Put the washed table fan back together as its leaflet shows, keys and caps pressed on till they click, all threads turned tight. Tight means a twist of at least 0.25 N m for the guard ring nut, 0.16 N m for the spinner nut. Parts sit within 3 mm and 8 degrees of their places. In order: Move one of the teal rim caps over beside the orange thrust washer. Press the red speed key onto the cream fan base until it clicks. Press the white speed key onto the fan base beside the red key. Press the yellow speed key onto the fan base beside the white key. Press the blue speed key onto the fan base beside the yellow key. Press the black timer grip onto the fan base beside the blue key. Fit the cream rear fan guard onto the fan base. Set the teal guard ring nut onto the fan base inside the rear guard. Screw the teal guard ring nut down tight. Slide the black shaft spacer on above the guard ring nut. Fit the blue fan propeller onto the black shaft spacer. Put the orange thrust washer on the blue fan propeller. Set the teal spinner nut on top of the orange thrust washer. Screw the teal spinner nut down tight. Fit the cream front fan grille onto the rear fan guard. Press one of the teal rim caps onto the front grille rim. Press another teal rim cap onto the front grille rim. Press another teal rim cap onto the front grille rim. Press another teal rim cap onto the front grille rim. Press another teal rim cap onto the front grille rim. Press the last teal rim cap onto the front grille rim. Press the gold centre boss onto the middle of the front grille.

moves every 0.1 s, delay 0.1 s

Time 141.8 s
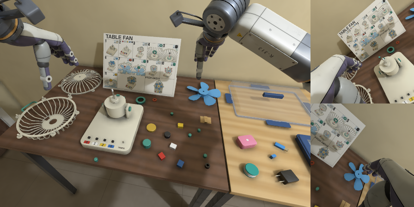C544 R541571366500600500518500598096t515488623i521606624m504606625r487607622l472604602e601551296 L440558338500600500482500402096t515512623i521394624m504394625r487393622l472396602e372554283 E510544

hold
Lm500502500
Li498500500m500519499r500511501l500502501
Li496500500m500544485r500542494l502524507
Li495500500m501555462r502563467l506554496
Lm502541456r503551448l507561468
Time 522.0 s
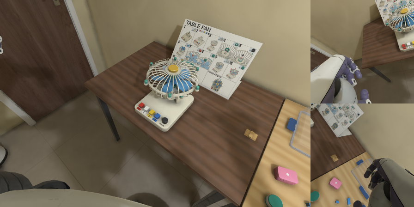C550 R620572259500600501529500596035t515512611i515581612m507543574r490540566l479539560e611532155 L412552318500600500470500405014t517474606i517432608m506457574r490460566l479461560e365556245 E517550

R519527477
R510527488
R502518496
hold
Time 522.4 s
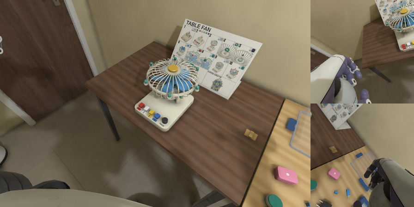C550 R627582251499600501529499596035t515512611i515581612m507543574r490540566l479539560e602535147 L412552318500600500470500405014t517474606i517432608m506457574r490460566l479461560e365556245 E517550

R500501500
hold
hold
hold
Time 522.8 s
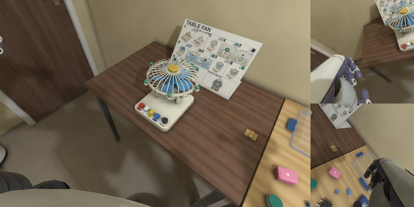C550 R627583250500600501529500596035t515512611i515581612m507543574r490540566l479539560e601535147 L412552318500600500470500405014t517474606i517432608m506457574r490460566l479461560e365556245 E517550

hold
hold
hold
hold
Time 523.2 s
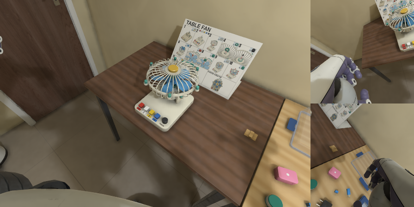C550 R627583250500600500529500596035t515512611i515581612m507543574r490540566l479539560e601535147 L412552318500600500470500405014t517474606i517432608m506457574r490460566l479461560e365556245 E517550

hold
hold
hold
hold
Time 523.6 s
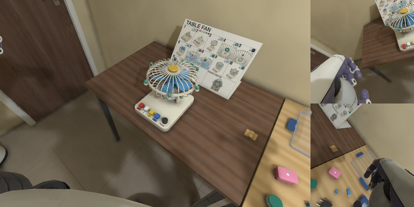C550 R627583250500600500529500596035t515512611i515581612m507543574r490540566l479539560e601535147 L412552318500600500470500405014t517474606i517432608m506457574r490460566l479461560e365556245 E517550

done
